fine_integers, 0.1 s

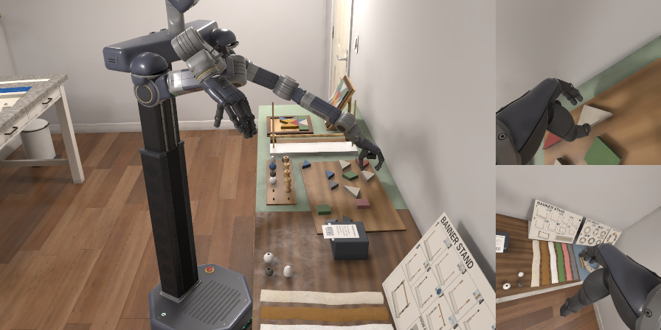R 545 -403 537, 3 0 -100, 100 -9 3, 96, tips 15 -12 123, 21 106 124, 4 106 125, -13 107 122, -28 104 102. L 648 438 56, 0 0 -100, -81 -58 0, 47, tips 15 -16 124, 23 -78 126, 6 -78 125, -10 -40 66, -22 -39 59. Base. Camera 1194 -1335 1009, -49 74 -46, 85 53 -4
54466,-40325,53744,23007,21063,377,9600,1500,-1207,12306,2108,10566,12423,397,10633,12532,-1252,10669,12162,-2813,10437,10222,64826,43753,5626,27886,-14387,-58,4690,1500,-1573,12435,2344,-7755,12563,638,-7771,12527,-987,-3968,6623,-2157,-3931,5932,0,0,0

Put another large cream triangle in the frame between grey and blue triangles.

54497,-40325,53739,22999,21055,379,9600,1492,-1200,12307,2112,10562,12425,393,10631,12533,-1256,10666,12164,-2816,10434,10224,64812,43740,5268,27950,-14342,9,4652,1509,-1640,12436,2342,-7758,12561,636,-7775,12524,-988,-3971,6636,-2085,-3888,5933,4,0,-1
